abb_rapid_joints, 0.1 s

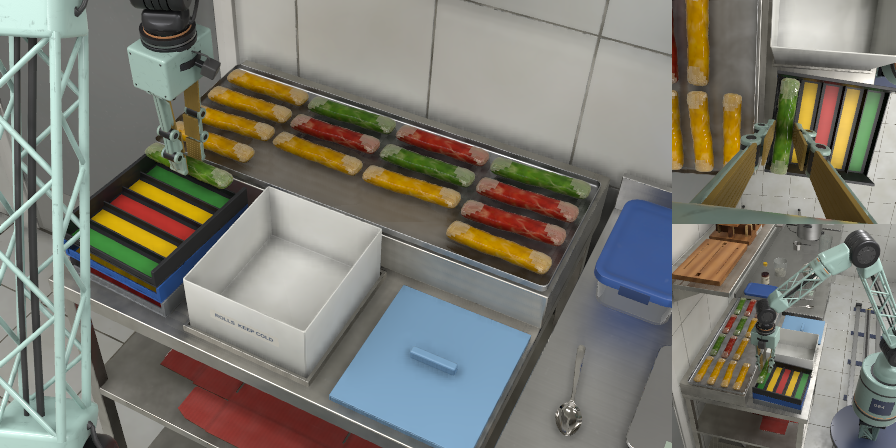R joints 68 24 107 0 49 -63, 291 -640 163, 0 0 -100, 7 100 0, 34. Torso joints 15. Base. Camera -560 349 1209, 35 -63 -69, -87 -48 0
MoveAbsJ [67.6,24.2,107.0,-0.4,48.8,-63.4], vmax, fine, tool0;
g_MoveTo 34.2;
Set_torso [15.0];
Set_base [0.0,0.0,0.0];

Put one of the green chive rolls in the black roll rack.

MoveAbsJ [67.8,24.5,107.2,-0.1,48.4,-63.8], vmax, fine, tool0;
g_MoveTo 33.2;
Set_base [-0.1,0.0,0.0];
